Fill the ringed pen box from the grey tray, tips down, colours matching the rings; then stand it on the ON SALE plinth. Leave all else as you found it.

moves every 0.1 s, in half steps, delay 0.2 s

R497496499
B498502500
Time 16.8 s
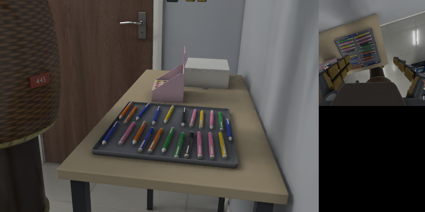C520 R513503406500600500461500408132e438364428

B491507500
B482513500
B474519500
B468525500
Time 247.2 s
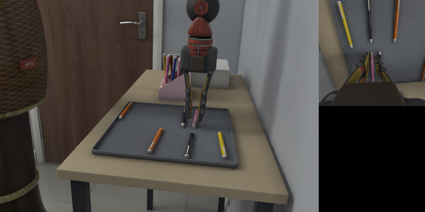C520 R527576446500600500402500521018e464424462

hold
R501500497501498497500
R504506498501496497500
R501514497
R499518498
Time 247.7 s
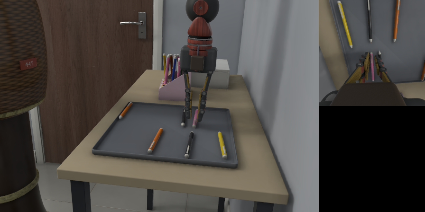C520 R528576446501600500402501520018e464424461

R497518499
R498514501
R497506499
hold
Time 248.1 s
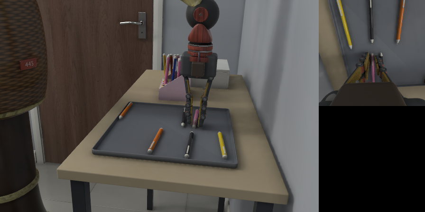C520 R528581446500600500402500519018e465428461

hold
R497496499500500500482
hold
hold
hold
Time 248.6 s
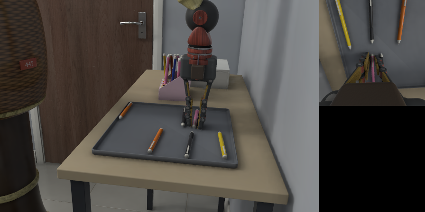C520 R528582446501600500402500519018e465428461

hold
hold
hold
hold
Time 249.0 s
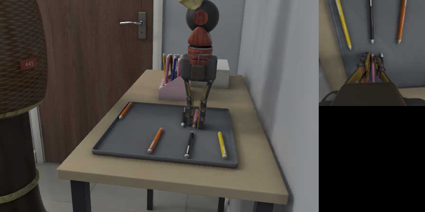C520 R528582446501600500402500519010e465428461

R497494499
R497480499
R497464499
R497450499
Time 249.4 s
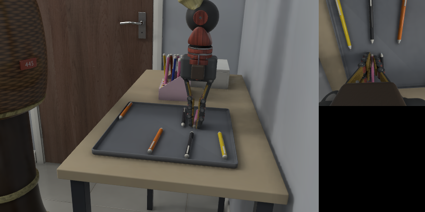C520 R528581446500600500402500519009e465427461

R496448500
R497464499
hold
hold
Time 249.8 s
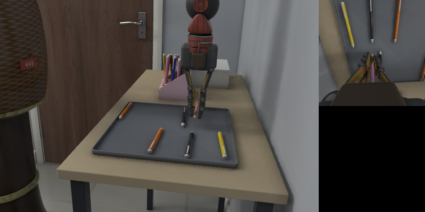C520 R528572446501600500402501519009e462420462

hold
hold
hold
R490486512499496498500
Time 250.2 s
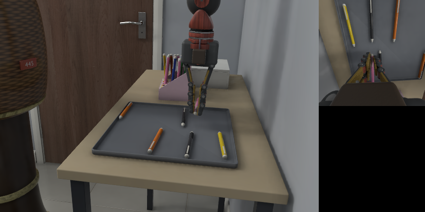C520 R528572446500600500402500519009e463420462

R486476525497490495500
R478464541493480483500
R472458550492468472500
R467458553490462467500
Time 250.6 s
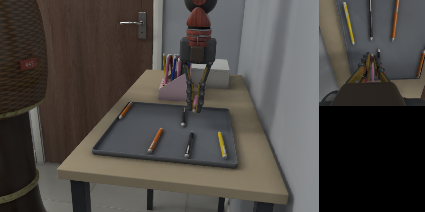C520 R526569449504600499401504514009e460414465

R469464550488462468500
R479474538490470476500
R486482525493478481500
R490486521494482485500
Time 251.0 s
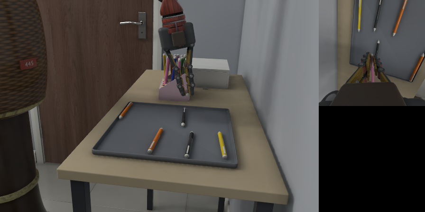C520 R520561460528596494405527486009e450402472

R487486523494484485500
R486484521493484486500
R487486518493488490500
R489490514495492491500
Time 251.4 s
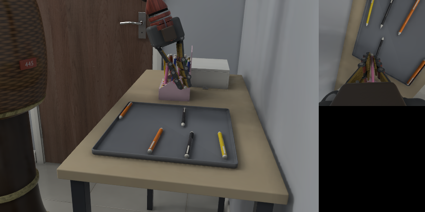C520 R518559465539592495411537473009e442401475

R492494511496492493500
R494494510496492493500
R493492508496494493500
R491490509496494493500
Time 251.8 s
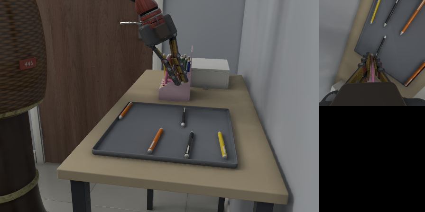C520 R517557468545589494416541465009e440401477

R491490509496492493500
R492492511497492495500
R492494515499492494500
R493492513498492492500
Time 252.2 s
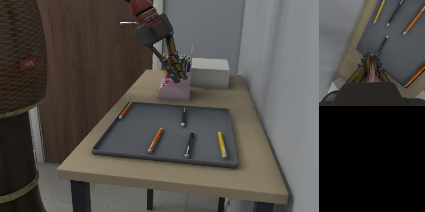C520 R516556470550586494420544459009e439400478

R488486520492484484500
R480478535483472473500
R475474547478466466500
R475472551477462465500
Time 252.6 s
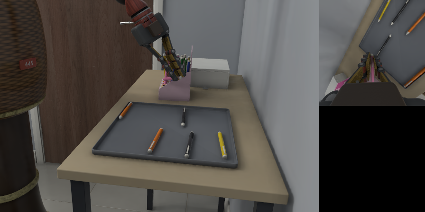C520 R514554474558581496428548449009e436400481

R478474550478462462500
R479478547478460462500
R482480543478460462500
R484480542478462462500
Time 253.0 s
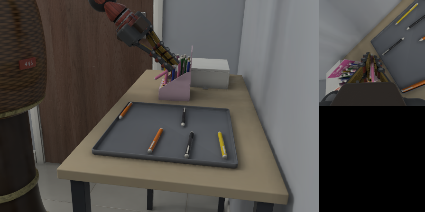C520 R509549485578563501459552425009e432404484

R484480542480464461500
R484480542479464459500
R487480540479466455500
R489484540480468452500
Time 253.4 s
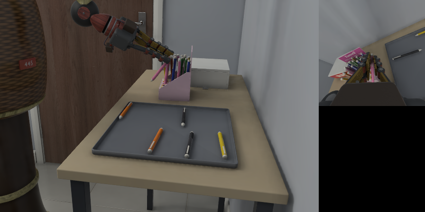C520 R506545494590541515495544411009e433414483

R492486538480472452500e540584486
R494486537480474452500
R501486536480476452500
R504484534480476452500
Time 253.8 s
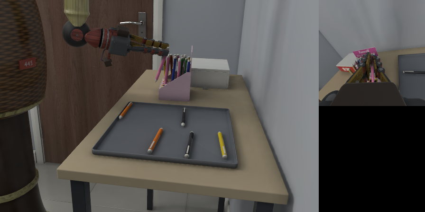C520 R504542503594515531527526407009e438430481

R508488532483480466500e523552493
R514494527489488483500
R514498518495494494500
R506500508
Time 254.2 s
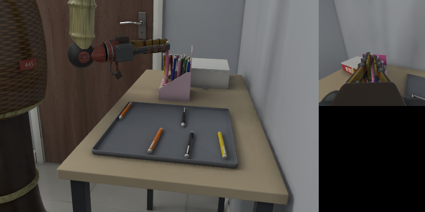C520 R506540510589493544545503411009e441441480

hold
hold
R497496499
hold
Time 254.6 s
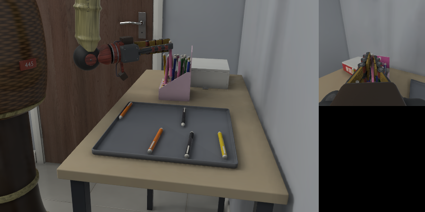C520 R508541512589493546546501411009e442442480

hold
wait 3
R499496498
hold
hold
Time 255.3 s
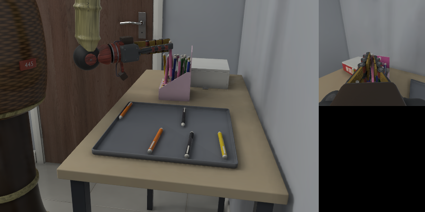C520 R508541512589493546546501411009e442442480

R497498499
R500508500
R503520501
R503526501501500502500
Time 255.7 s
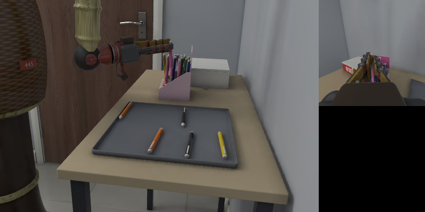C520 R509542512589493546546501411009e442443480

R502528499
R500530500499500503500
R501534502497500504500
R505532504493500508500
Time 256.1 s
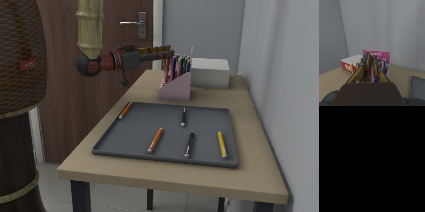C520 R510549512589494546546502411009e444449480

R506526508490500512500
R505512504491500509500
R500502500
hold
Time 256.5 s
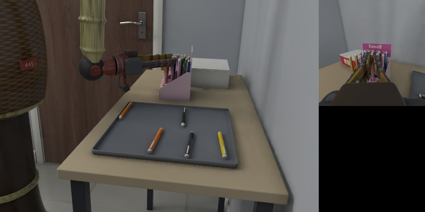C520 R511555514589501546546500411009e444450482

hold
R496496497500500500510
R497496499500500500505
hold
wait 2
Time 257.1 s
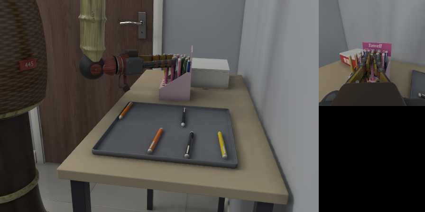C520 R511555514589502546546500411009e444449482

hold
R490496494
R477496487503504501500
R468498481510508511500
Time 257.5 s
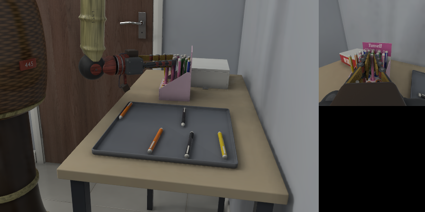C520 R511555513589502546546500411014e444449481

R463498476517514525500
R466496477523520535500
R470496477522522543500
R473496478521524545500
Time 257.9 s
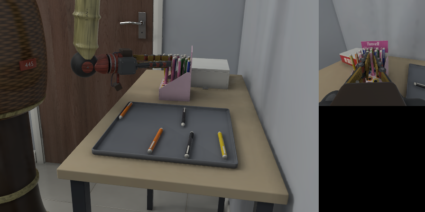C520 R505555509591509540539513409014e443443482

R475498477521526545500
R475500477523528544500
R476500476522530543500
R475500474522532543500
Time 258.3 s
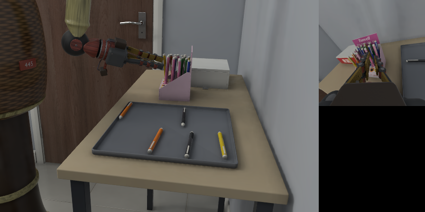C520 R499555505590534527514537408014e440426486

R474500475521534541500
R475500474522536538500
R477502473522536538500
R479504473522536538500
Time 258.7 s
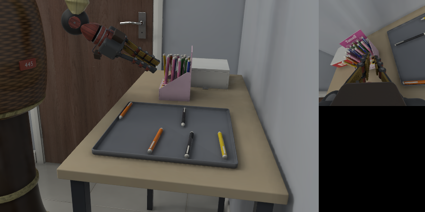C520 R494556499581556514479551416014e437411490

R479506473519538537500
R478506471519538537500
R476506472519538537500
R477508469518538538500
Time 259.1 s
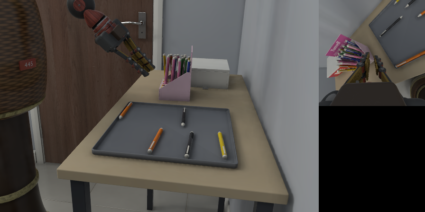C520 R490558494566575505445553435014e436401489

R477510469516540539500
R479510468515540537500
R480512470514540536500
R483512471510538533500
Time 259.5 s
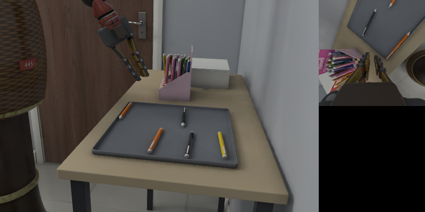C520 R485560487544590500417540462014e436395486

R485510476508534529500
R487508480507530526500
R491506482504524521500
R490506485504518516500
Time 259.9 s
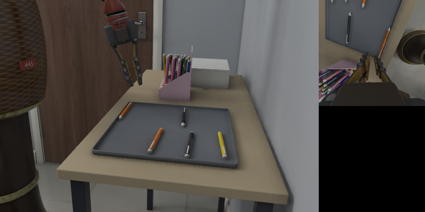C520 R482564482522598499403521489014e440395483

R492506488502514512500
R494504488501512511500
R493502490500512509500
R493502490500512509500
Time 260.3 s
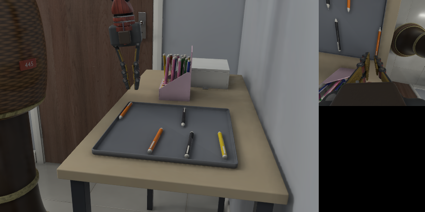C520 R481566480510600500401510502014e444397481

R491506487500512509500
R486512482500514509500
R485514483502512508500
R490506489500506504500
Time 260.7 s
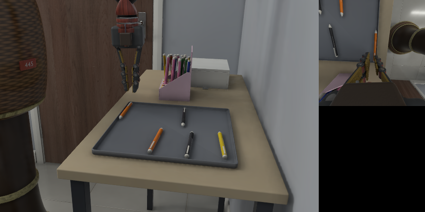C520 R480567477503600499401503511014e446399479

R493500495
Re621480489
hold
hold
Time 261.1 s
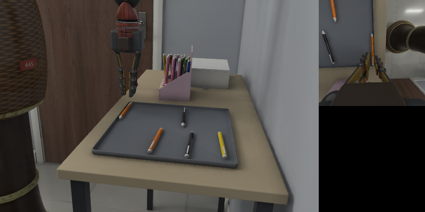C520 R478569475500600499401500515014e447400478

R499498498
hold
R497498499
R497498499
